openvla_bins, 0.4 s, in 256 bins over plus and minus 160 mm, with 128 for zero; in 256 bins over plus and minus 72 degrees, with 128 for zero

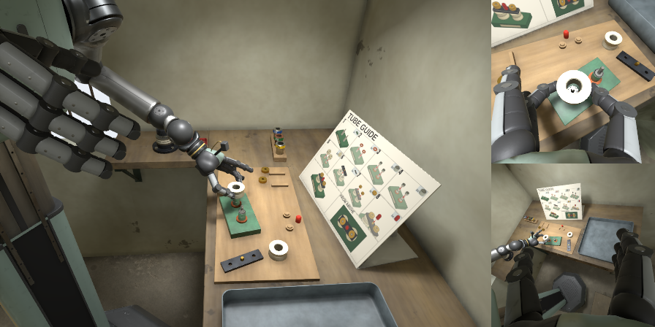R -147 -62 306, 64 27 72, 44 65 -63, 126, tips 0 -75 145, 23 74 147, 0 74 147, -23 74 147. L -33 74 956, 69 71 14, -39 52 -76, 41, tips 0 31 145, 23 -85 142, 0 -27 146, -23 -79 145. Base. Camera 695, 3 -83 -56

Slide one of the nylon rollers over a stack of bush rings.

128 128 128 128 128 128 255 128 128 128 128 128 128 128 128 128 128 128 128 128 138 136 128 128 128 52 128 128 128 128 128 128 128 128 128 128 128 128 128 128 128
